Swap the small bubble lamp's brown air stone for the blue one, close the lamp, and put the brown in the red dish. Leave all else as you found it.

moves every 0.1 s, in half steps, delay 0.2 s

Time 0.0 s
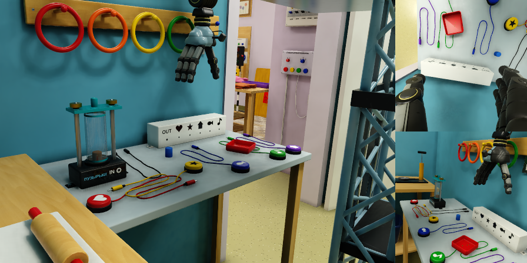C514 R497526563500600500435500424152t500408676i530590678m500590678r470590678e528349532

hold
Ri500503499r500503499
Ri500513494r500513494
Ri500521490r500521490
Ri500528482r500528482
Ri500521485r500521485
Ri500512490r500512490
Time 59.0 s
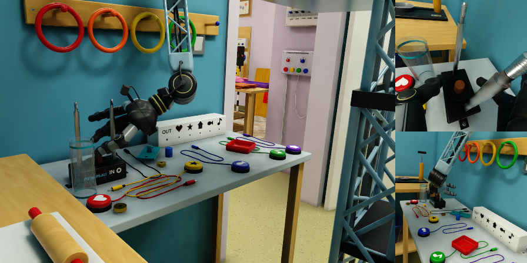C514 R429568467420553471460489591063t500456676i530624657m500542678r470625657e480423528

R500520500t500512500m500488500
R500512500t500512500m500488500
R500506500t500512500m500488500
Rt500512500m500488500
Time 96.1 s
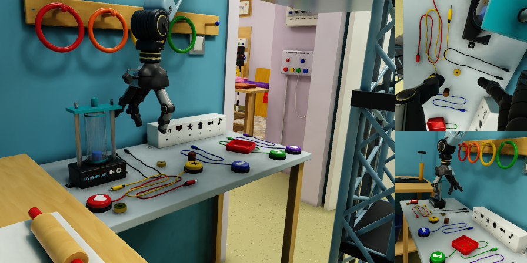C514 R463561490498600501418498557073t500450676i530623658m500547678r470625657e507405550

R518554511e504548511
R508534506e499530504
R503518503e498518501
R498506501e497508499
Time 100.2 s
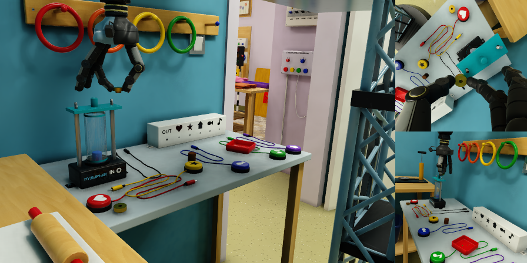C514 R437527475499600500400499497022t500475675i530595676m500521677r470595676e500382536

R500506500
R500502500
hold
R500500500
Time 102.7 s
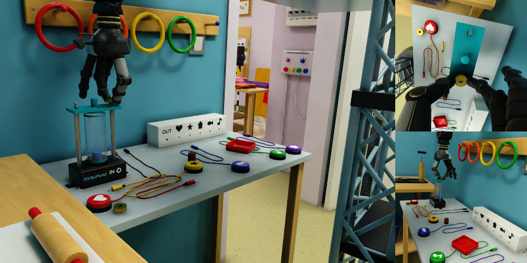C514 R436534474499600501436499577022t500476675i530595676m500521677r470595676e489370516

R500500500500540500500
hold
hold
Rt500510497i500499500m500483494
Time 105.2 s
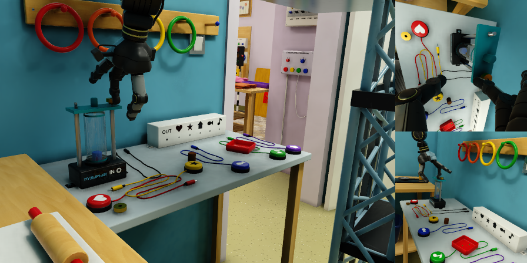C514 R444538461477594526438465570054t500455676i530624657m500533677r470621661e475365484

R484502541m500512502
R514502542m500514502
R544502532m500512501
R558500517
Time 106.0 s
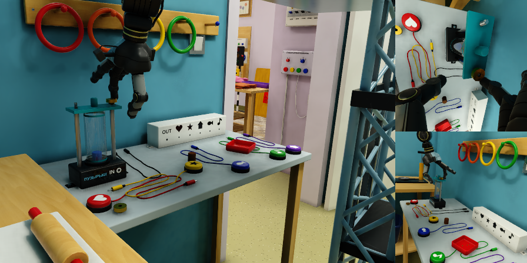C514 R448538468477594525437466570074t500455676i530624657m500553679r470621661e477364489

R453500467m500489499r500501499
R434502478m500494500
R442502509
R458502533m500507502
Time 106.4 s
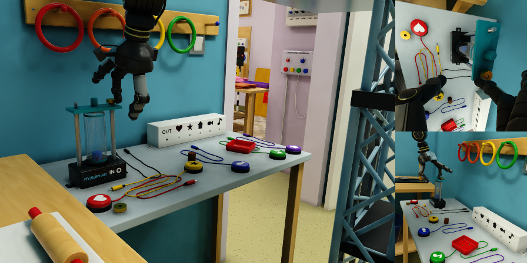C514 R446538462477594526439465571057t500455676i530624657m500536676r470625657e476365485

R486500542m500509502
R515502539m500511502
R544502532m500509501
R559500519
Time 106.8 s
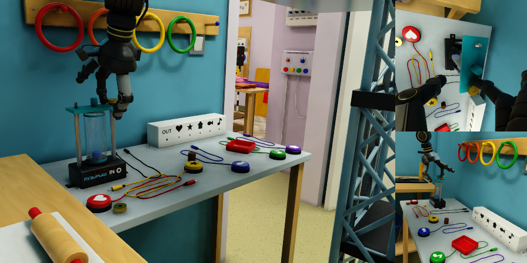C514 R438538466477594526437466569062t500455676i530624657m500541678r470625657e476365486

R554500493m500496500
R543502469m500492499
R512502458m500490499e489508487
R480500458m500489499
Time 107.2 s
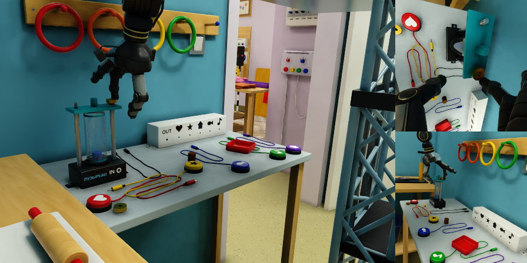C514 R448538468477594525437466570072t500455676i530624657m500551679r470625657e477365489

R454500469m500492500
R441502488
R447502511
R458502533m500507501
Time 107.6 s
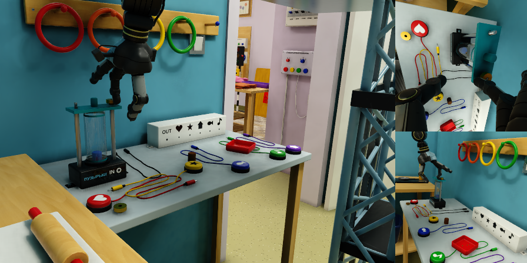C514 R444538461477594526438465570056t500455676i530624657m500535677r470625657e475365484

R473502547m500511502
R488502552m500513502
R500500540m500511501
Rm500504500
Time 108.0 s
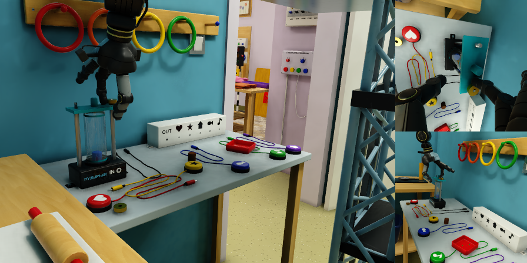C514 R437538466477594526437466569057t500455676i530624657m500536677r470625657e475365485

Rm500499499
hold
Rm500498500
R500500494
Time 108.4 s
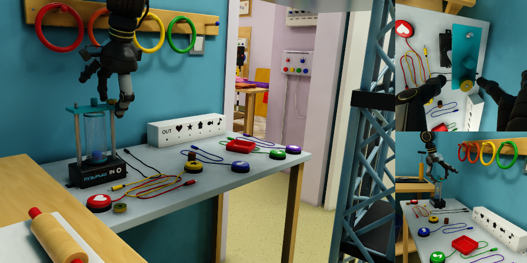C514 R437538471477594525437466570065t500455676i530624657m500544678r470625657e477365488

R499500484
R510500486
R531500498
R549500507
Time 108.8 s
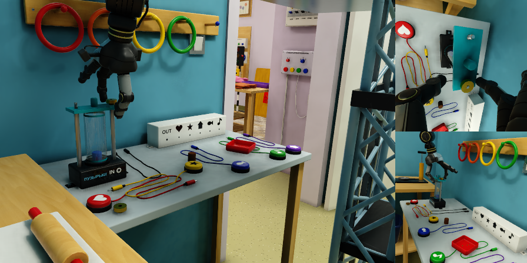C514 R437538469477594525437466570064t500455676i530624657m500543678r470625657e476365486

R556500505
R553500489m500492499
R543498471m500489499e499504503
R511498463m500488498
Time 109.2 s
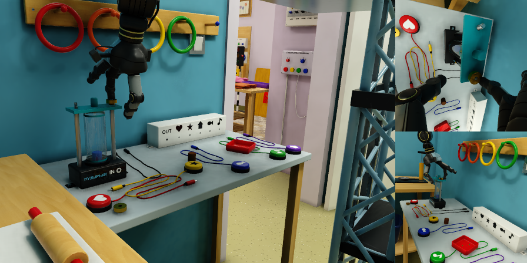C514 R446538470477594526437466570072t500455676i530624657m500551679r470625657e477365489

R476498464m500490499
R452500476m500499500
R439500488m500504501
R445500512m500509502
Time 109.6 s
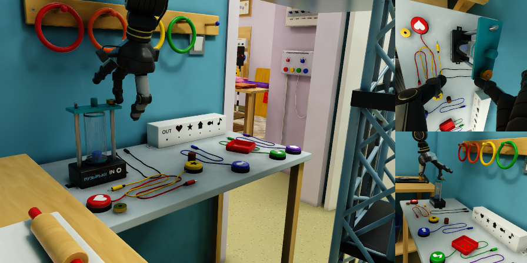C514 R447538462477594526438466570057t500455676i530624657m500536677r470625657e475365485

R458502533m500512502
R492502540m500513502
R524502536m500510501
R548502524m500502500
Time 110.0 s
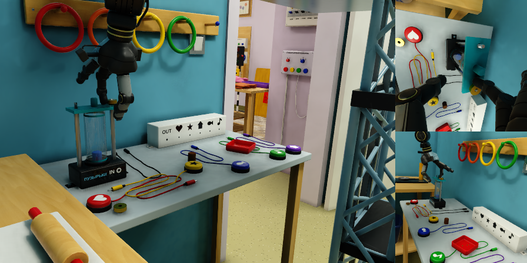C514 R437538465477594526437466570062t500455676i530624657m500541678r470625657e475365485

R557502513m500496499
R554500491m500492499e506502517
R543498471m500489499e499504503
R511498463m500488499
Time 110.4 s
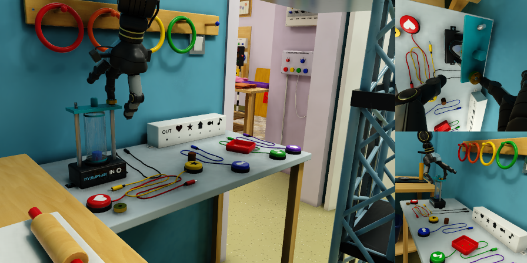C514 R446539470477594526437466570073t500455676i530624657m500552679r470625657e478365490

R474498464
R451498478m500499500
R440500490
R444502510m500509502
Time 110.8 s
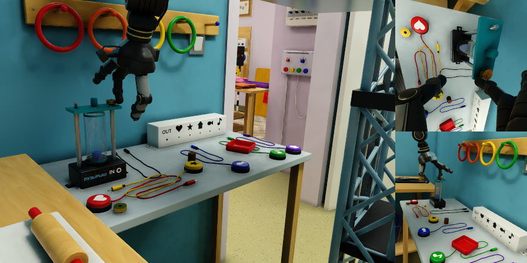C514 R447538463477594526438466570057t500455676i530624657m500536677r470625657e476365485

R457502531m500513502
R490502539m500515502
R525502538m500512501
R548502524m500503500
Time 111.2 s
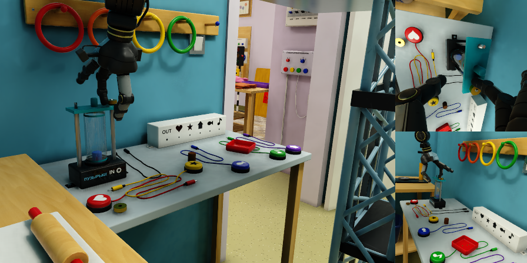C514 R437538465477594526437466570061t500455676i530624657m500540678r470625657e475365485

R556500511m500498500
R552500491m500493500e506502517
R544498473m500489500e499504503
R511498463m500489500e491504484
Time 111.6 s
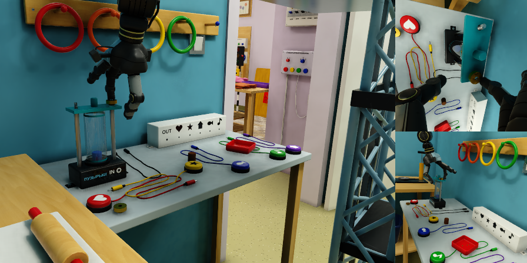C514 R446538469477594526437466570073t500455676i530624657m500552678r470625657e478365490

R473498463
R450500476m500498500
R431500483
R442502509m500508501
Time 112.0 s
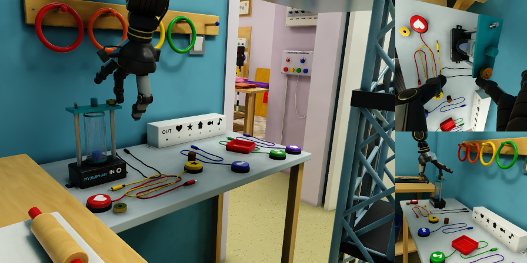C514 R447538463477594526438465571058t500455676i530624657m500537678r470625657e476365486

R456504531m500513501
R492502540m500513501
R524502536m500510501
R548502524m500502500
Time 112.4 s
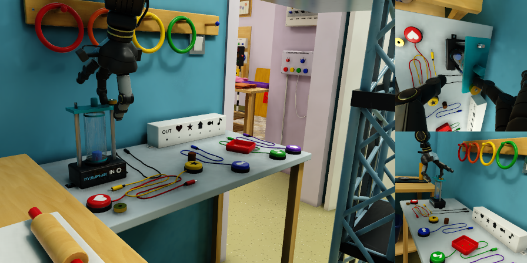C514 R437538465477594526437466570062t500455676i530624657m500541678r470625657e475365485

R556500515m500496500
R550500498m500492500
R534498482m500490499
R510498473m500490499e496502493
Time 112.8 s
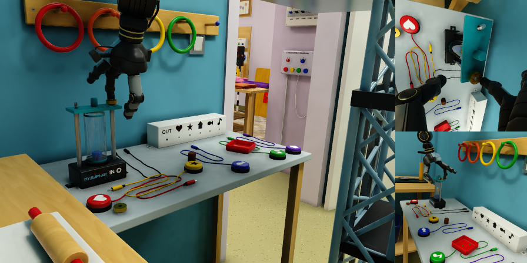C514 R446538470477594526437466570071t500455676i530624657m500550678r470625657e478365490

R489498472
R483500480m500496500
R484500482
hold
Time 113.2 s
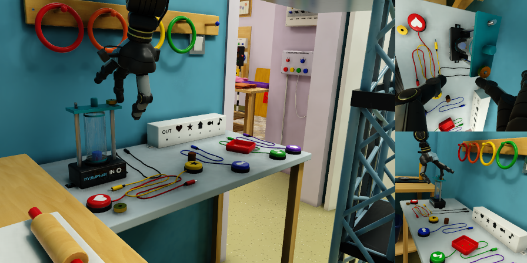C514 R449538466478594526439466571064t500455676i530624657m500543678r470625657e477365489

R486500483m500496500
Rt500499500m500497500
R494496487t500495500m500501500
R501492491m500502500
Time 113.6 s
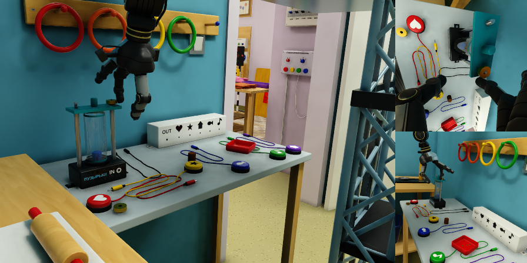C514 R449538466478594527440465573064t500455676i530624657m500543678r470625657e477365488

R510476497m500502499
R518456503
R532454500500488500500m500502500
R539462485499480498500m500502500
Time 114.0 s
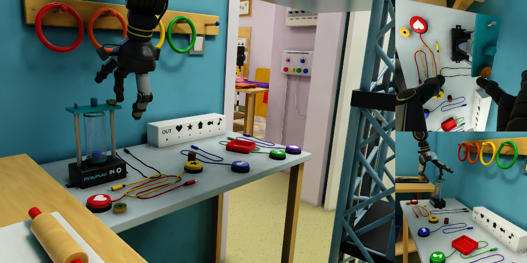C514 R450535465477594526438466571070t500451676i530624657m500545678r470625657e480360488

R541488464496464495500
R537512446496448493500
R529532442495438491500e481530506
R518540446495430491500
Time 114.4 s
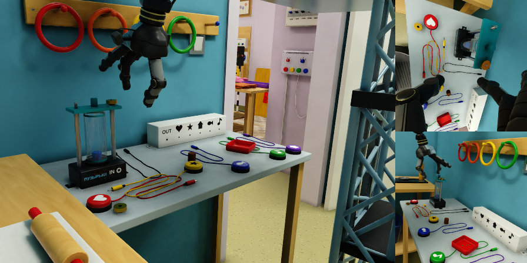C514 R458529460475595520425468558073t500451676i530624657m500547678r470625657e483356487

R509542451496426489500
R506542454496426489500
R501540458498426488500
R498540463501424489500
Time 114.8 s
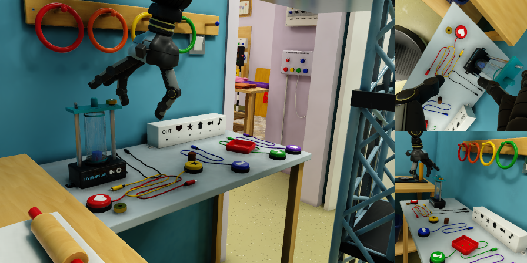C514 R462538449475597504404475513073t500451676i530624657m500547678r470625657e477362485

R496540463501424489500
R494542464503424489500
R493542465505426490500
R492544463508426491500
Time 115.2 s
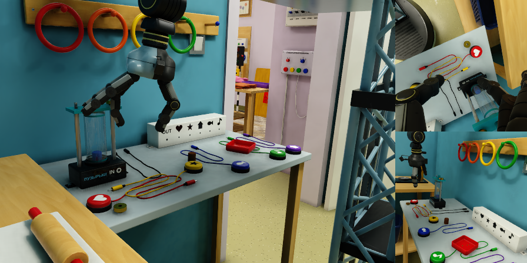C514 R461546440484599493410483460073t500451676i530624657m500547678r470625657e471366471

R489546461508426493500
R488548462508426493500
R484552459509430495500
R481558456510432497500
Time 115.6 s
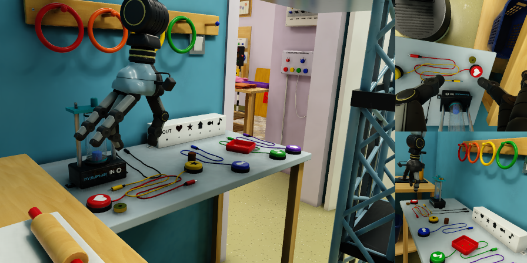C514 R460556432495600492444491418073t500451676i530624657m500547678r470625657e465373450

R479562454510444497500
R478564459508456499500
R482556470504474501500
R490542482
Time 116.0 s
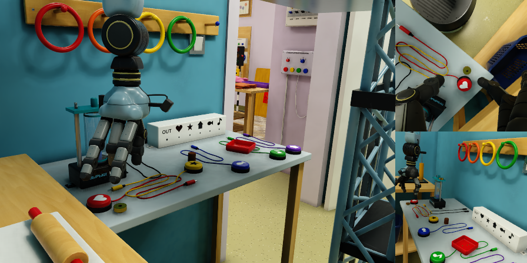C514 R456569423500600497486498401073t500451676i530624657m500547678r470625657e461385428

R494524494501498502500
R494512496r500502498
hold
R497502499500504500500r500503497
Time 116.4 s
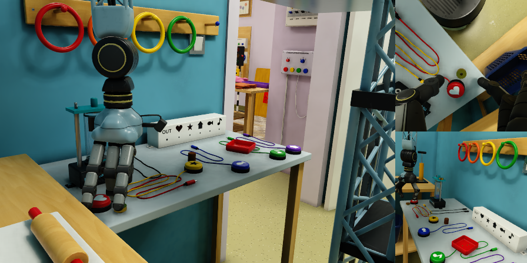C514 R454577420500600499496499400073t500451676i530624657m500547678r470623659e460392425

R497500499r500505496
Rr500505495
Rt500501500m500499500r500504496
R497512497t500505500m500495500r500503497
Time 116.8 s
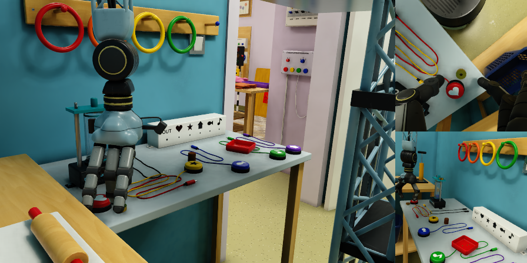C514 R454577420500600498496498400073t500451676i530624657m500547678r470622659e460392425

R495526497t500508500m500492500r500503498
R495534497t500511500m500489500
R493534498t500512500m500489500
R497528499t500512500m500488500
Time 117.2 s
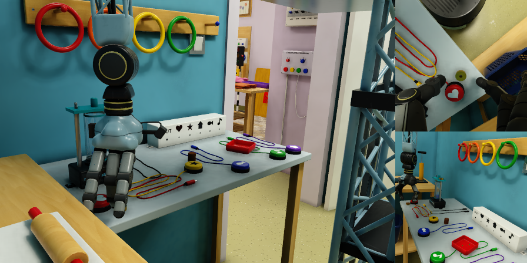C514 R454582420500600498496498400060t500457676i530624657m500541678r470623659e458397425

R500520500t500512500m500488500
R503512501t500512500m500488500
R500506500t500512500m500488500
R498502501500502500500t500501500m500498500
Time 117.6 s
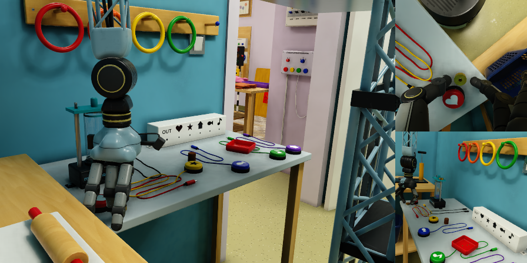C514 R453587419500600499495499400033t500470676i530624657m500527678r470625657e457401424

R500500500t500504499i500498502m500493498r500498502
Rt500508497i500493506m500486494r500495505
Rt500514495m500479491r500491508
Ri500492506m500481492r500491507
